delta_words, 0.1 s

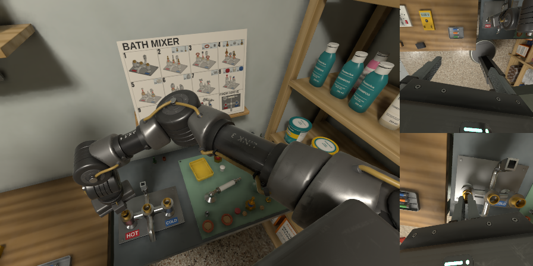R -269 629 288, -9 99 12, 77 0 63, 8. L -401 235 104, 0 100 0, 100 0 7, 110. Base. Head -27 43. Camera 766, 0 69 73, 100 0 0

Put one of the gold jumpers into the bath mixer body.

R right 1 down 5 near 1 tipaway 0 close 8 L right 0 B500500500 E501500
